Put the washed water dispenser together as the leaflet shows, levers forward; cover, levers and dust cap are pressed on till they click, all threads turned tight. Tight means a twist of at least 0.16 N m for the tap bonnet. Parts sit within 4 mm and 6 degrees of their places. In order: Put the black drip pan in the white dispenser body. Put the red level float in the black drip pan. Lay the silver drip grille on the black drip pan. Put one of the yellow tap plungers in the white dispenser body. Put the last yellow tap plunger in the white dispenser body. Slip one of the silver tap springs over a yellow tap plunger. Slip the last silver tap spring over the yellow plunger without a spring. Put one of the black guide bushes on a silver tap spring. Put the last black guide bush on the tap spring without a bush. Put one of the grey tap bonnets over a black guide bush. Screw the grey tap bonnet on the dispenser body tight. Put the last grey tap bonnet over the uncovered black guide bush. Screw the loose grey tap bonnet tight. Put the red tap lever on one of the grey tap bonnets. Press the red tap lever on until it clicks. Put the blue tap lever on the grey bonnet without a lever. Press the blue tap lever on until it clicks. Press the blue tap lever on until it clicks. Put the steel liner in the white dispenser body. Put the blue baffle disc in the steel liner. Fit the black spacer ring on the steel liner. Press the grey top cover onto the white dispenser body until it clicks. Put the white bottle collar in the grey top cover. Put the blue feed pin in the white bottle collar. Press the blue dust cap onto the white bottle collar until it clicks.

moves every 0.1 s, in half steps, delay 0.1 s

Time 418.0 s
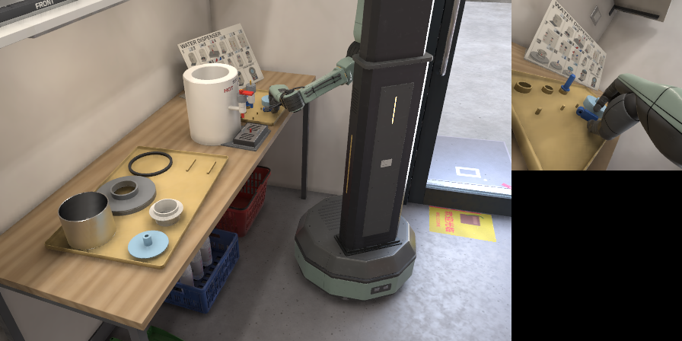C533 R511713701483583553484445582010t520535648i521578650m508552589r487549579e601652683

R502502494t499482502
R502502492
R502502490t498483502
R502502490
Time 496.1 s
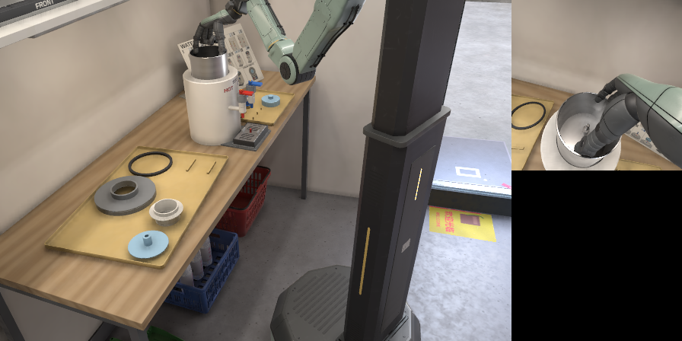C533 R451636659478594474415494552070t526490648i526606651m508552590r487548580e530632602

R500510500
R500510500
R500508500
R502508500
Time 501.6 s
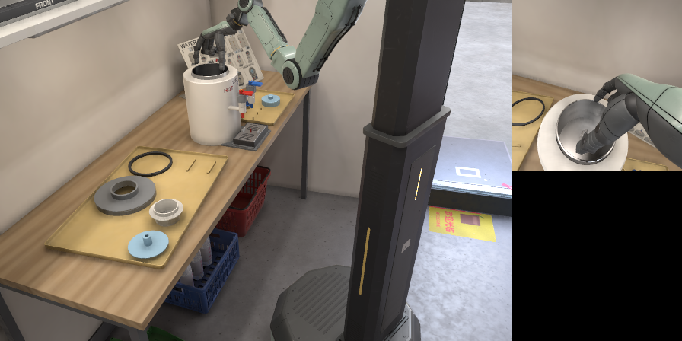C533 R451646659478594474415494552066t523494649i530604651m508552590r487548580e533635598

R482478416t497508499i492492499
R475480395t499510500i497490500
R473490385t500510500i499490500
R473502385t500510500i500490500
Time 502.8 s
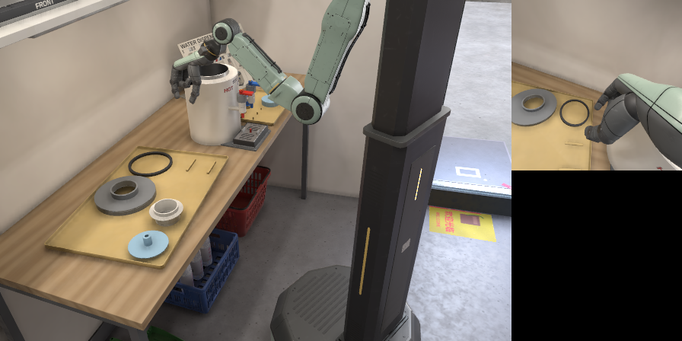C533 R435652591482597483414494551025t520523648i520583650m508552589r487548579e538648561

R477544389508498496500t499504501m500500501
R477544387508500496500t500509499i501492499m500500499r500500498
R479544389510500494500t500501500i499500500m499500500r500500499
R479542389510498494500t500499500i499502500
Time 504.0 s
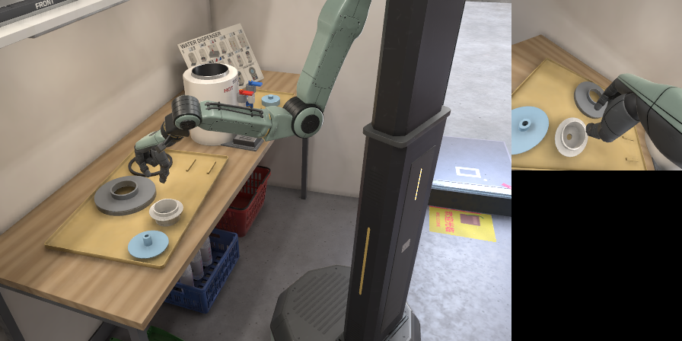C533 R421680515496600505414494550020t519529649i520583650m508553590r487548580e528644535

R485546398504500496500
R488552410504498496500
R492556436
R495556462
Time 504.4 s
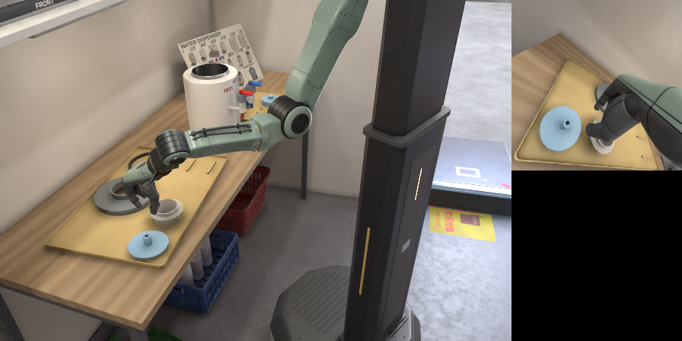C533 R417691493500599510413495550020t519529649i520583650m508553590r487548580e518637522

R498548484
R498536496
R500522502
hold
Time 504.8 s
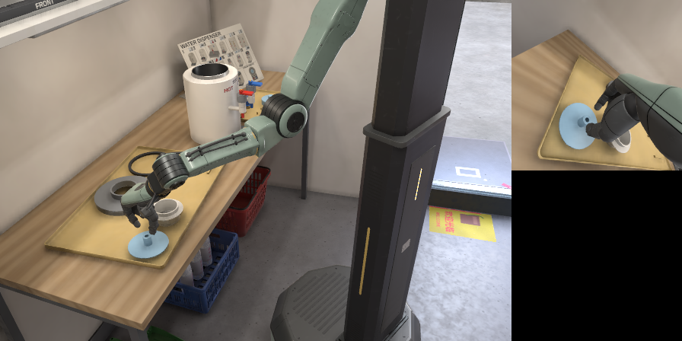C533 R416701487500599510413495549020t519529649i520583650m508553590r487548580e515634519

hold
hold
hold
hold
hold
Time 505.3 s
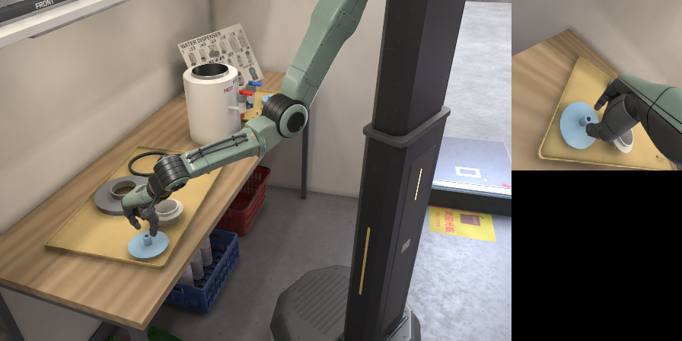C533 R417702487500600510413495549020t519529649i520583650m508553590r487548580e516634519

R502512502502502500500
R502524502
R502526500
R500522498
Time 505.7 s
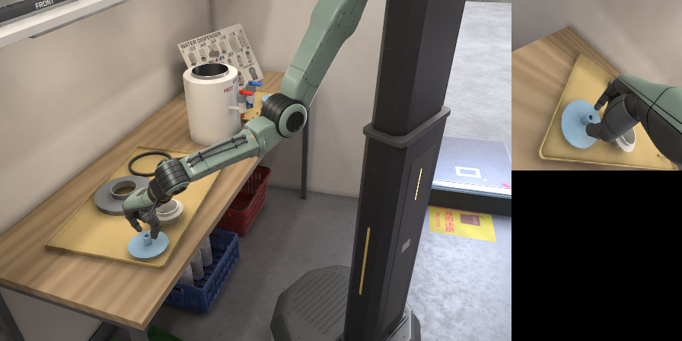C533 R417706488500599510414495550020t519529649i520583650m508553590r487548580e515634518

R500518498
R500514498
R500508498500500500500
hold
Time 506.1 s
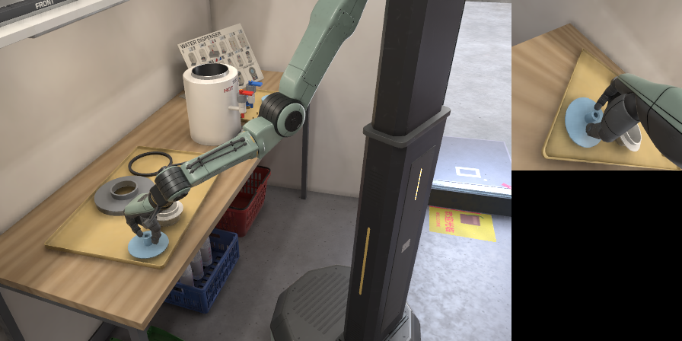C533 R417710487500599511414495550020t519529649i520583650m508553590r487548580e514633517

hold
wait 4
Rt500504500i500497500
Rt500505500i500496500
Rt500505500i500495500
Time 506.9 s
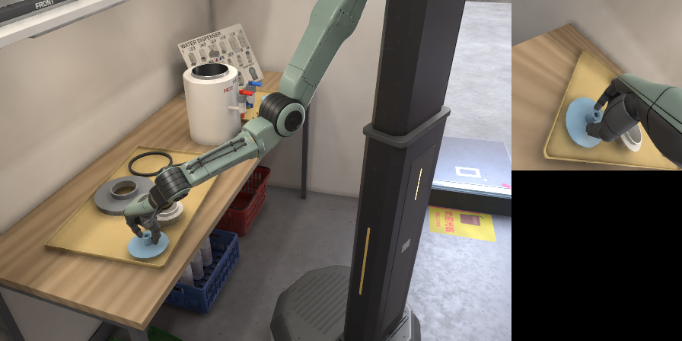C533 R417710487500599511414495550019t519529649i520583650m508553590r487548580e514633517

Rt500504500i500495500
Rt500504500i500495500
R498498500t500504500i501495500
Rt500504500i501495500
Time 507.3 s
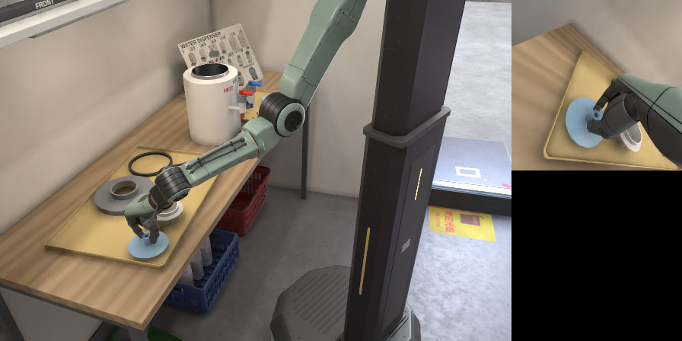C533 R417710487500599511414495550010t520536649i521577650m508553590r487548580e514633517

Rt500502499i500497499
Rt501508498i501492498m500500497r500500498
Rt501514496i502487496m500499496r500500496
R502492500t501515495i502486495
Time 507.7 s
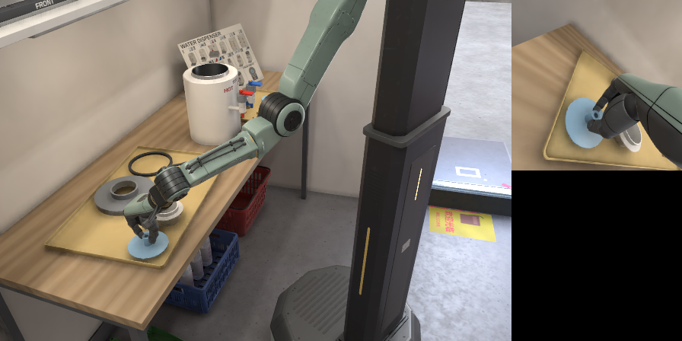C533 R416710487500599511414495550007t520537649i521574650m508553588r487548579e514633517

R502478500t502516495i502485495m500500496r500500496
R500460504m500500496r500500497
R502444508i502486496m500500496r500500497
R505432520m500500496r500501497
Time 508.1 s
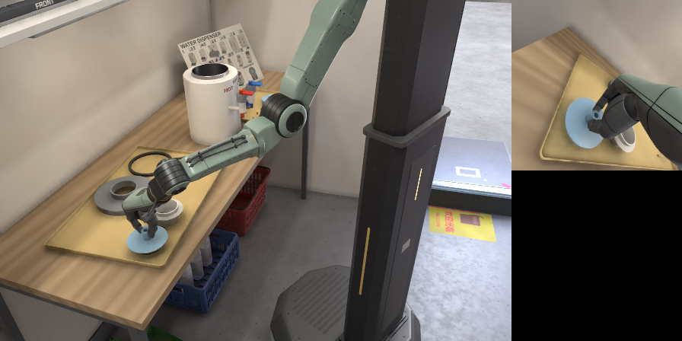C533 R417703487500599510413494550006t519538648i521573650m508552583r487548574e515634518

R507426538
R510422556m500500496r500501497
R516424574
R518426590m500501497r500501497
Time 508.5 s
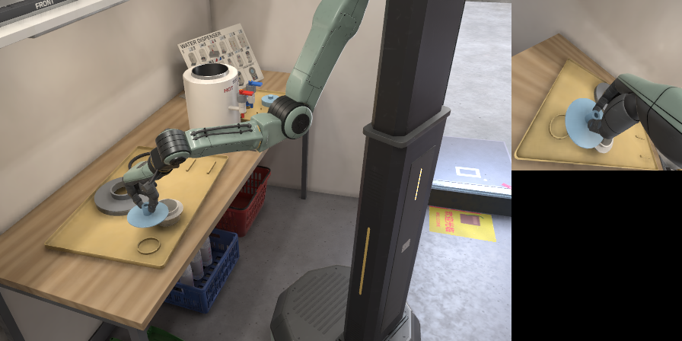C533 R419686497499599510413494550006t519538648i521574650m508552578r487550570e520638524

R519432598
R521438601
R521442605502502498500t503515496m500501499r500502499
R521444607
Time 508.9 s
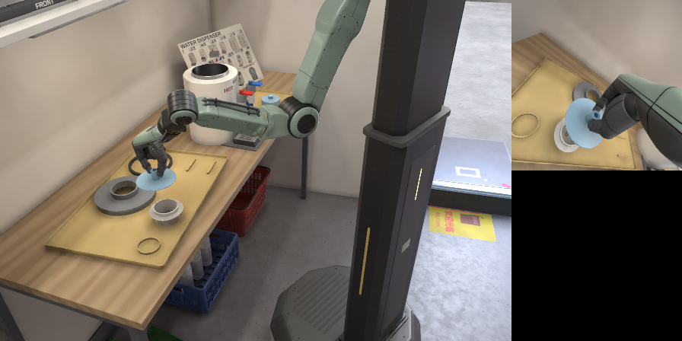C533 R423671519499600510413495550007t519538648i521574650m508554576r487551568e526643534

R521448609
R521450609
R521452609
R523454609
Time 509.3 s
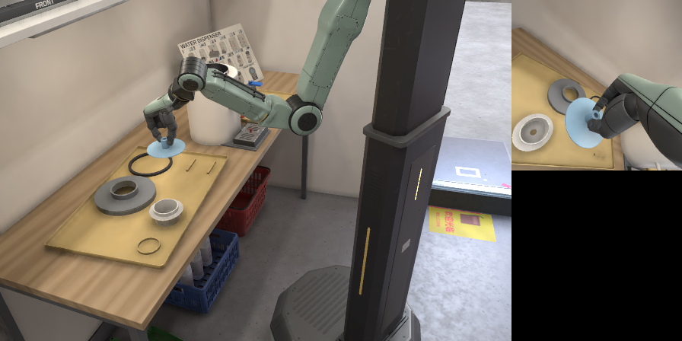C533 R428659543500600510414495550007t520538648i521574650m508554576r487552567e529646542

R523454611
R521454611
R521456611
R521456611502502500500
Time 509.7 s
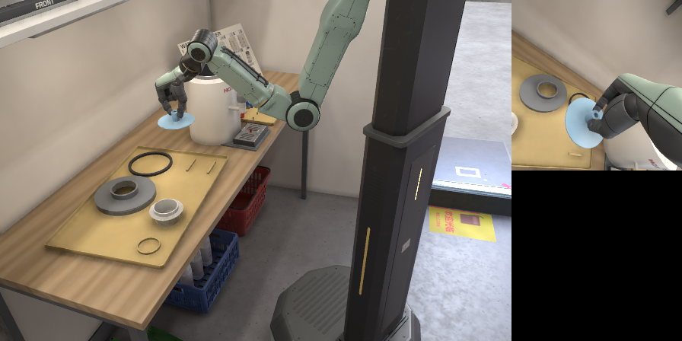C533 R433649567500600510414495550007t520538648i521574650m508554576r487552567e530646550

R523458611
R523460611
R523460611
R523460611
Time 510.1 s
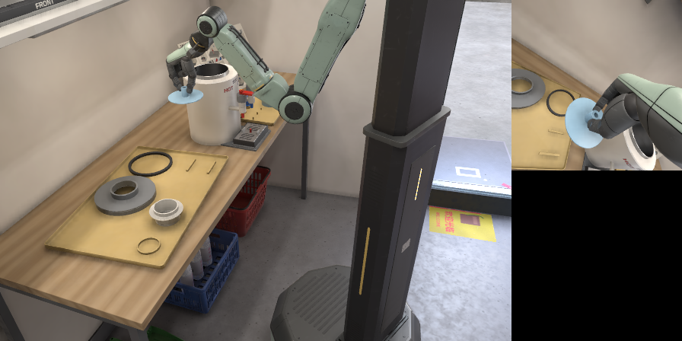C533 R438640592500599510414495551007t520538648i521574650m508554576r487552567e527645559

R523464611
R523466613500502500500
R523468615
R523472615
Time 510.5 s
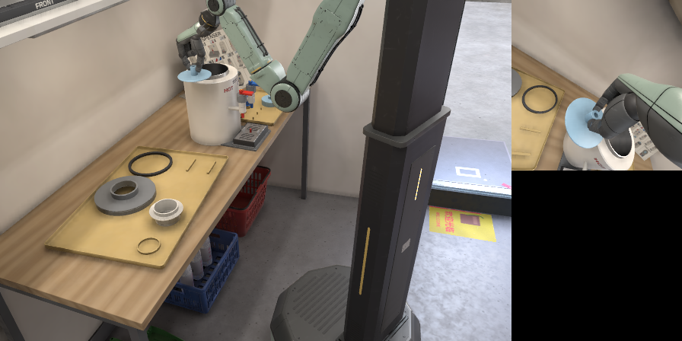C533 R444632618500600510414495551007t520538648i521574650m508554576r487552567e522641572

R523480615
R523488613
R523502605
R518520592
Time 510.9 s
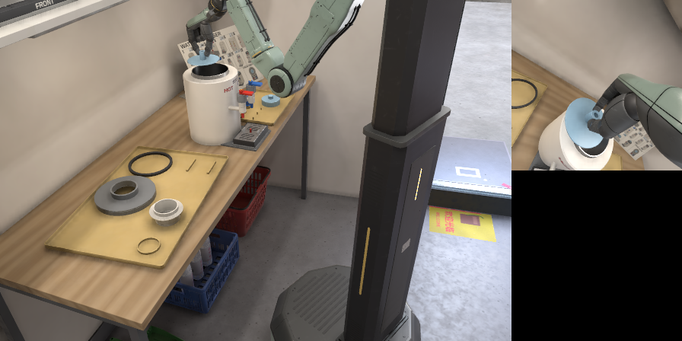C533 R448629640500600509414495551007t520538648i521574650m508554576r487552567e521636586

R514540564
R509550536
R502546514
R500534502
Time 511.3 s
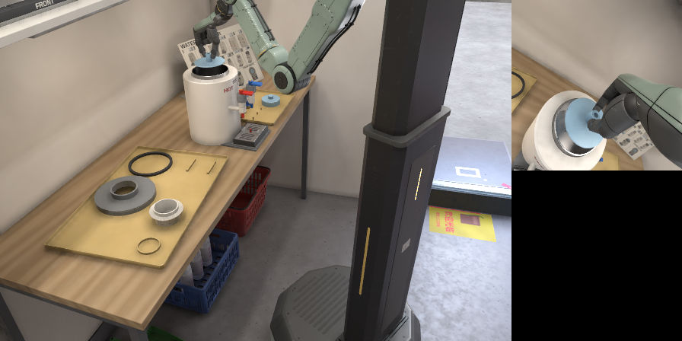C533 R452638656500600509414495551007t520538648i521574650m508554576r487552567e525636591

R500518498
hold
hold
hold
hold
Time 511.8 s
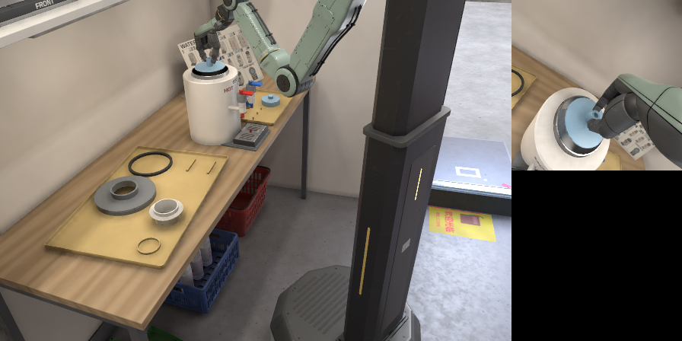C533 R452641656500599510414495551007t520538648i521574650m508554576r487552567e527637589

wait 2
R500512500502500502500
R500526500502500504500
R500538498502500504500
R500542500
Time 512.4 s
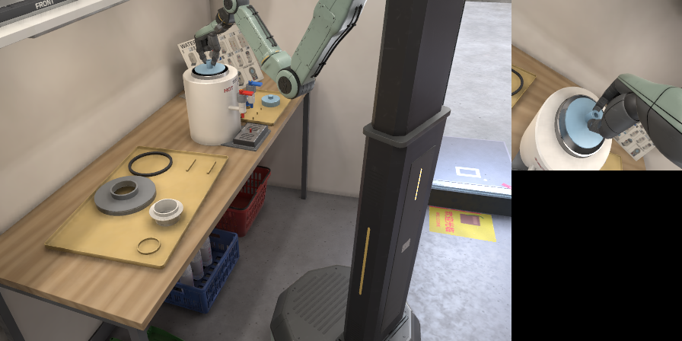C533 R452644656499599511414493551007t520538648i521574650m508554576r487552567e528639588

R500540500
R500534500
R500520498
hold
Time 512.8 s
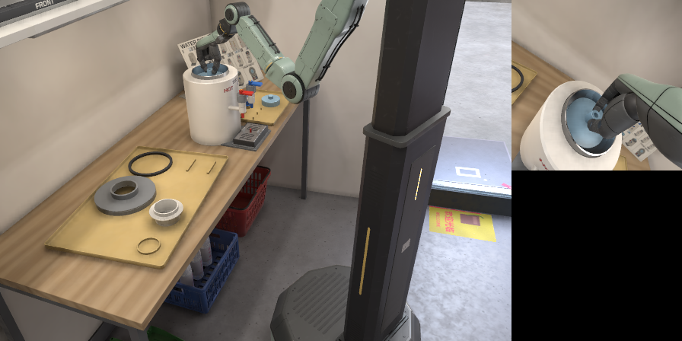C533 R452653656498599512415492551007t520538648i521574650m508554576r487552567e532641584

R500498500
hold
R500500500
R500504500
R500508502
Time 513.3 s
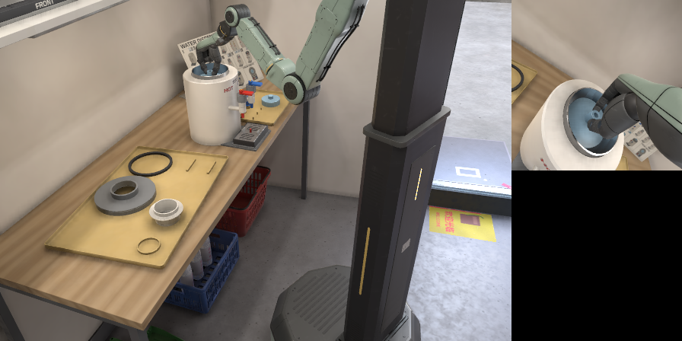C533 R452653656498599512415492551007t520538648i521574650m508554576r487552567e532641584

R500510502
R500510500
R500510498
R500510498
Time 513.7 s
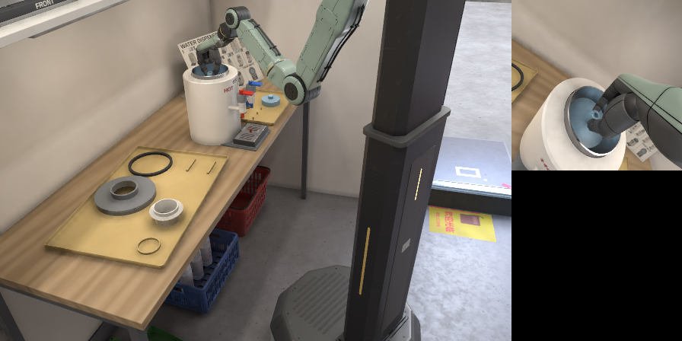C533 R451655656498599512415492551007t520538648i521574650m508554576r487552567e532642583

R500510500
R500510500
R500510500
R500508500
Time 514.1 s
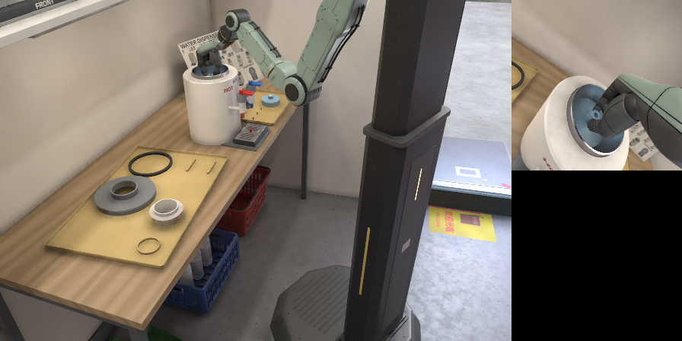C533 R452658656498599512414492551007t520538648i521574650m508554576r487552567e533642582

R500508500
R500510500
R500510500
R500508500
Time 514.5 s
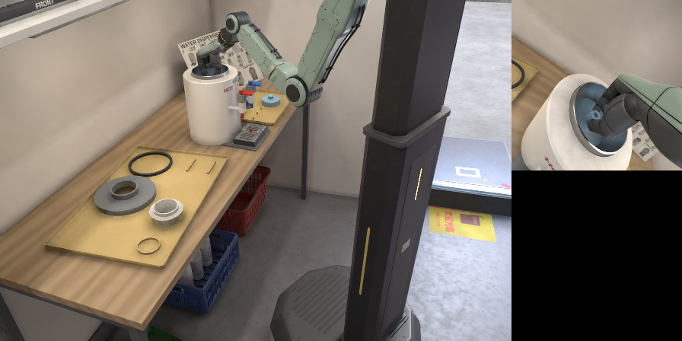C533 R452660656498599512414492551007t520538648i521574650m508554576r487552567e534643582

hold
R500504500
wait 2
Rt501507498i501492498
R500502502t500499500i500499500
Ri500501500
R500500500
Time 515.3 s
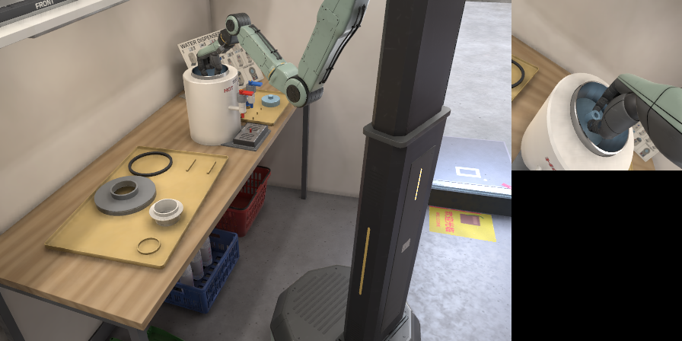C533 R452660656498599512414492551009t520536648i521574650m508554576r487552567e534643582

R500488500t500500499i500501500
R500474500t500499500i500501500
R500466500t500495500i499505499m500500501r500500501
R500466500m500501504r500498505
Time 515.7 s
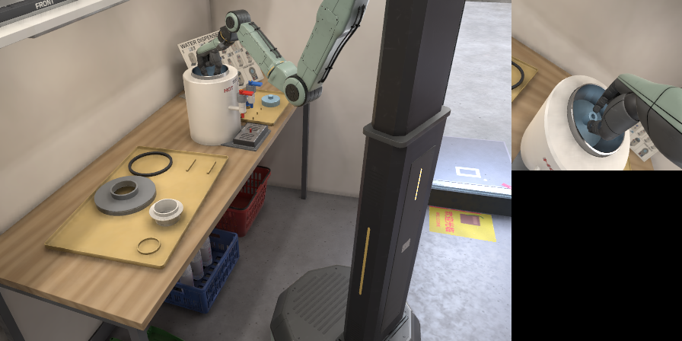C533 R452657656498599512415492551011t519535648i521576650m508554576r487552567e533642582

R498466498t500497500i499504500m500498508r500498506
R496466494m500498509r500499506
R483462480r500499506
R473460467i500499500m499501504r500499506
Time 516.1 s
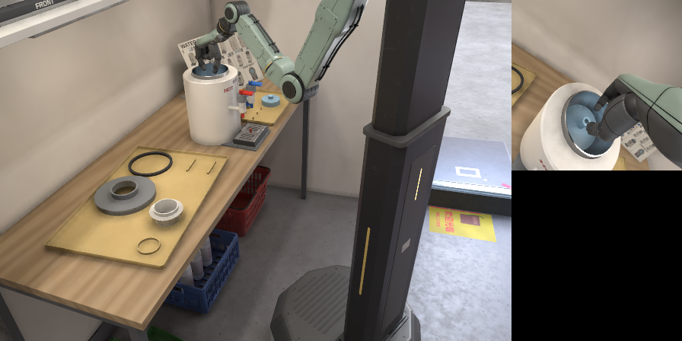C533 R451649655497599512415492551016t519531648i520582650m508552585r487550574e531641585

R471466459m500500503r500498504
R473476461m500500503r500499502
R483486476
R496496494498500500500
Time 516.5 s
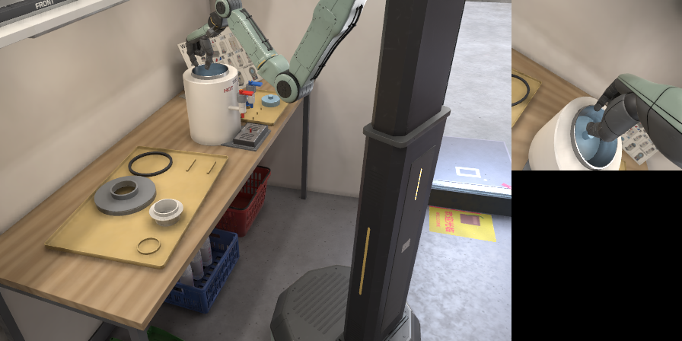C533 R445642647498599512415492551016t519531648i520581650m508552589r487548579e526639584

hold
hold
hold
Rt500496501i499506501
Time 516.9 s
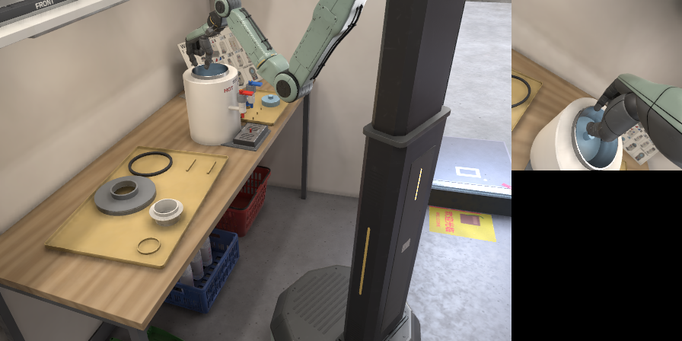C533 R445642647498599511415492551016t519531648i520581650m508552589r487548579e526639584

Rt500482503i499521502
Rt500469502i499534500
R500500500t500464498i500534497
Rt501474496i501522496
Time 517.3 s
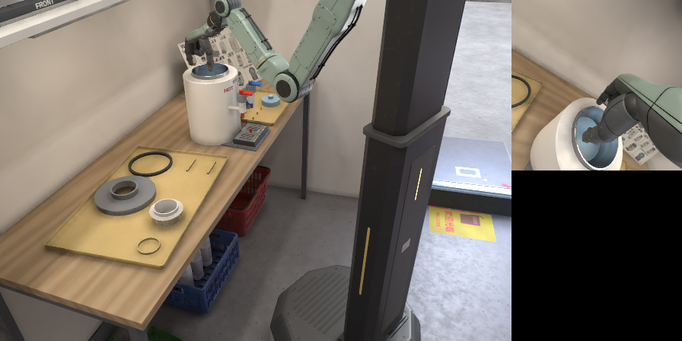C533 R445642647498599511415492551056t519507651i519610652m508553589r487548579e526639584

Rt500486497
hold
hold
hold
hold
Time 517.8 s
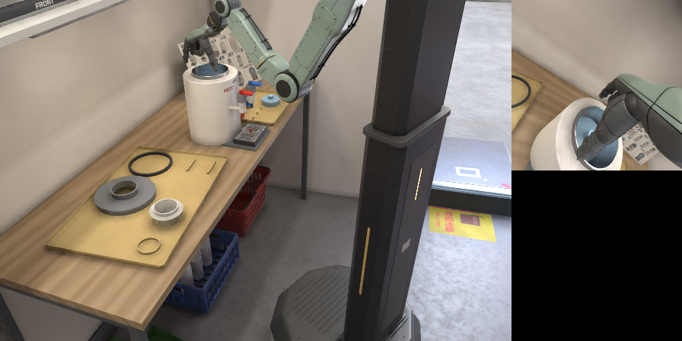C533 R444642647498599511415492551083t519487647i520625648m508553589r487548579e526639584

hold
Ri500497501
Rt500504501i499490502
Rt500507501i499487501
Rt500510501i500487501
Rt500510500i500490500
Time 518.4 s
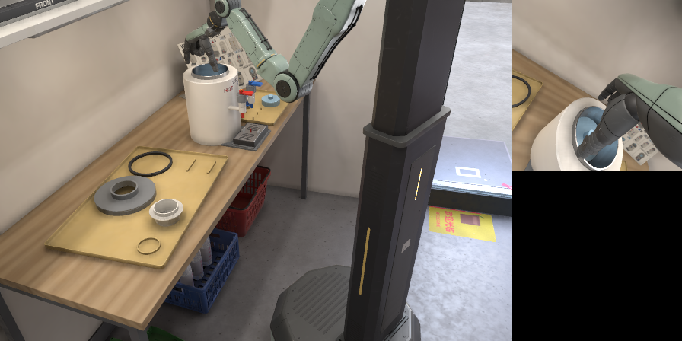C533 R444642647498599511415492551077t519489648i519618650m508553589r487548579e526639584

Rt500510500i500490499
Rt500510500i500490493
Rt500510500i501490488
Rt500510495i502491484
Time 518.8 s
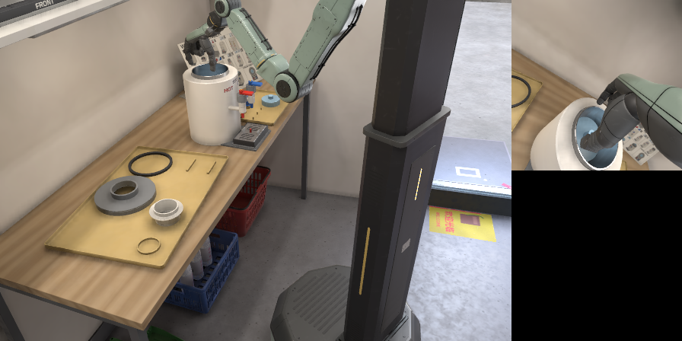C533 R444642647498599511415492551056t519503649i519602649m508553589r487548579e526639584

Rt501510488i503492488
Rt502509484i502492493
Rt502509485i501491498
Rt501509492i501490500
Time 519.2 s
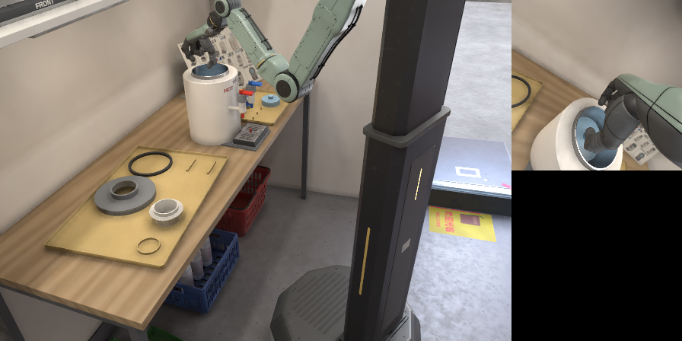C533 R444642647498599511415492551033t521518637i522587631m508553589r487548579e526639584

Rt501510496i501495500
Rt500509499i500496500
Ri500498500
Rt500501500i500498500
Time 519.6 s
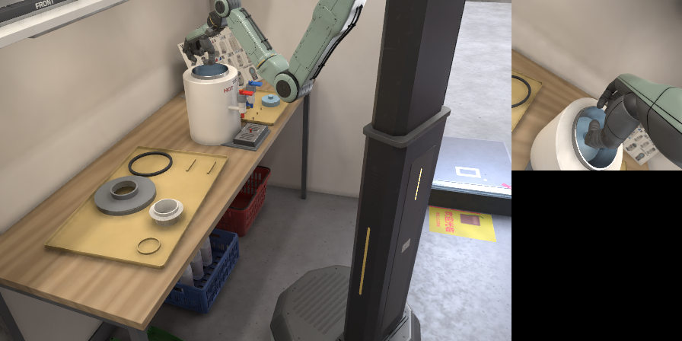C533 R444642647498599511415492551018t522529629i523579630m508553589r487548579e526639584

Rt500501500
Rt500503500
Rt501500500i500499500
Rt501502499i501496499m500500499r500500499
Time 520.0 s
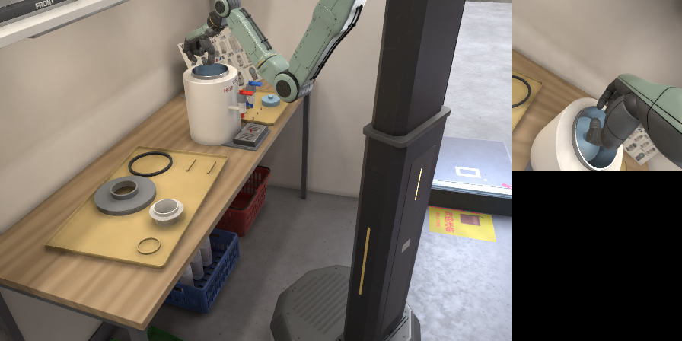C533 R444642647498599511415492551012t522534629i523577630m508553589r487548579e526639584

Rt500501500i500499500m500500501r500500501
Rt500502500i500499500m500500501r500500501
Ri499502500
hold
Ri500501500
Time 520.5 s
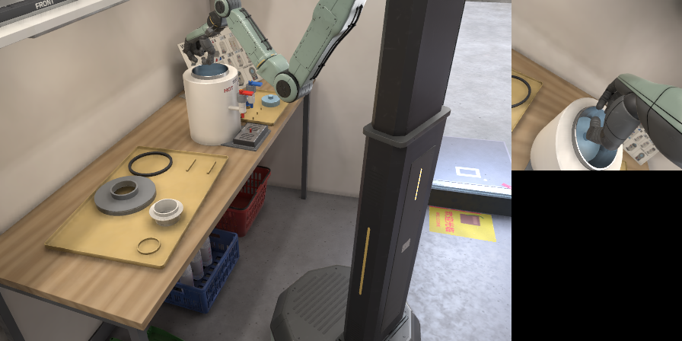C533 R444642647498599511415492551009t523536628i524576630m508553590r487548580e526639584

hold
R492510482
R481524457
R468538431498500500500
R458548413
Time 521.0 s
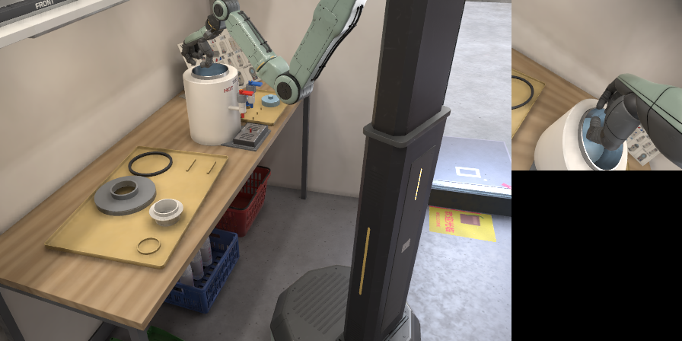C533 R442645642498599511415492551009t523536628i524576630m508553590r487548580e526640581

R453556407498500500500
R452562409496500500500
R452570415496498502500
R454578419494498502500
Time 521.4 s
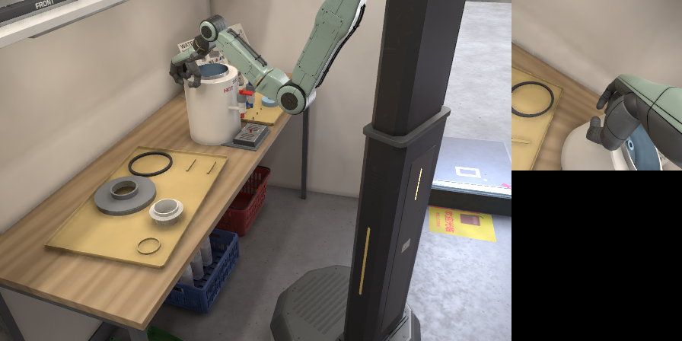C533 R432657623498600509415494552009t523536628i524576630m508553590r487548580e527644570

R456584425
R458590433496498502500
R462596437494498502500
R466600443
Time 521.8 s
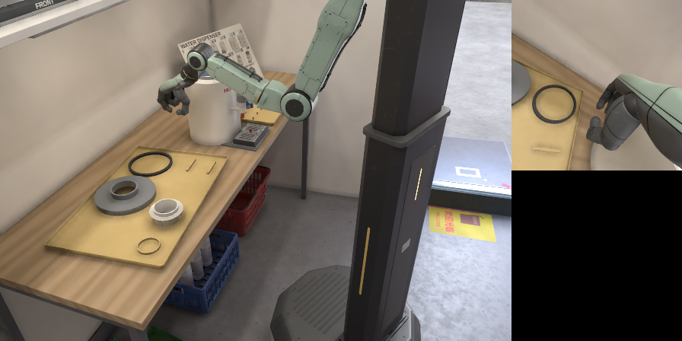C533 R422676606498600506414495551009t523536628i524576630m508553590r487548580e529645563

R471602449496500502500
R475602453496500502500
R479594465
R485582480
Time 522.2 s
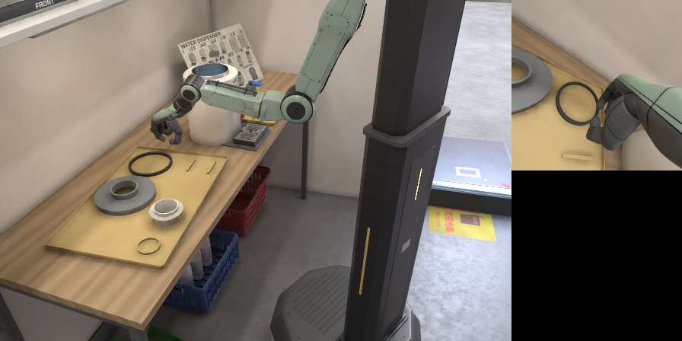C533 R415699593498600503414497551009t523536628i524576630m508553590r487548580e528645560

R492560494
R498542500
R500524502
hold
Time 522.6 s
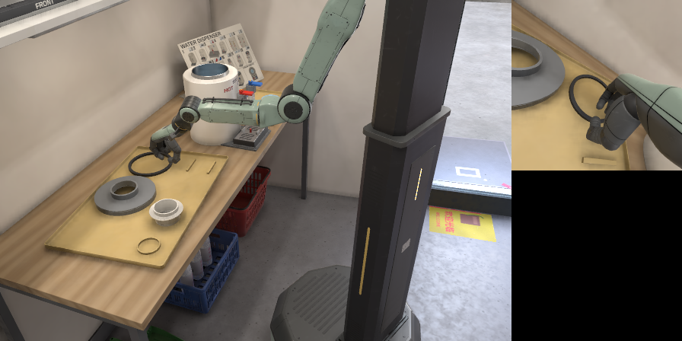C533 R413713591497600502414496550009t523536628i524576630m508553590r487548580e526645559

R500500502
hold
hold
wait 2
R500512496498498500500
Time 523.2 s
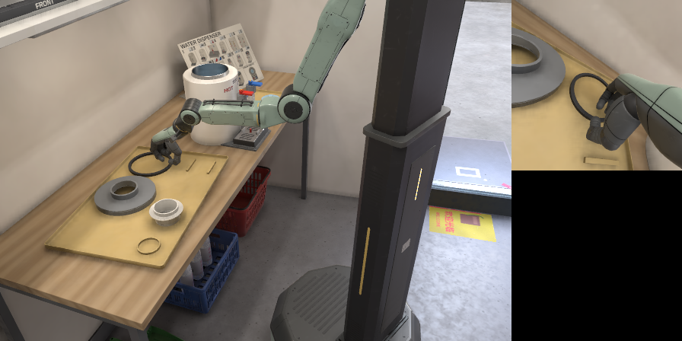C533 R413714591497600502414496551009t523536628i524576630m508553590r487548580e526645559

R500522492
R498524492
R498522494
R498518496
